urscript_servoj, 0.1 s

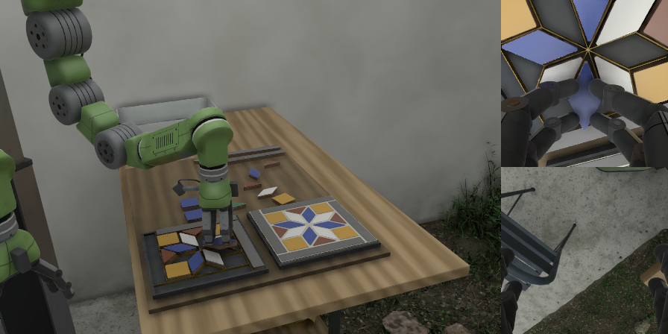R joints 11 -28 87 59 108 161 7, 446 -268 137, 0 0 -100, 0 100 0, 126, tips 18 -74 147, 18 74 147, -18 74 147, -18 -74 147. L joints -6 5 41 68 118 150 60, 535 149 64, 0 0 -100, -44 90 0, 8, tips 19 11 146, 18 -13 146, -18 -12 146, -18 13 146. Torso joints 750. Base. Camera 1056 -575 630, -47 78 -41, 87 49 -5
servoj([0.1915, -0.4931, 1.5154, 1.0262, 1.8928, 2.8116, 0.1305]) # right
rq_move(0) # right
set_thumb([0.018, -0.074, 0.147]) # right
set_index([0.018, 0.074, 0.147]) # right
set_middle([-0.018, 0.074, 0.147]) # right
set_ring([-0.018, -0.074, 0.147]) # right
servoj([-0.1071, 0.0918, 0.7073, 1.1847, 2.0608, 2.6159, 1.0514]) # left
rq_move(239) # left
set_thumb([0.019, 0.011, 0.146]) # left
set_index([0.018, -0.013, 0.146]) # left
set_middle([-0.018, -0.012, 0.146]) # left
set_ring([-0.018, 0.013, 0.146]) # left
set_torso([0.750])
set_base([0.000, 0.000, 0.0000])

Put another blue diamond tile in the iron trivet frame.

servoj([0.1917, -0.4976, 1.5363, 1.0122, 1.8857, 2.8195, 0.1229]) # right
servoj([-0.1021, 0.0935, 0.7113, 1.1873, 2.0483, 2.6384, 1.0306]) # left
rq_move(255) # left
set_thumb([0.018, 0.001, 0.141]) # left
set_index([0.018, 0.005, 0.138]) # left
set_middle([-0.018, 0.003, 0.139]) # left
set_ring([-0.018, -0.003, 0.139]) # left
set_torso([0.746])
set_base([0.000, 0.000, 0.0001])
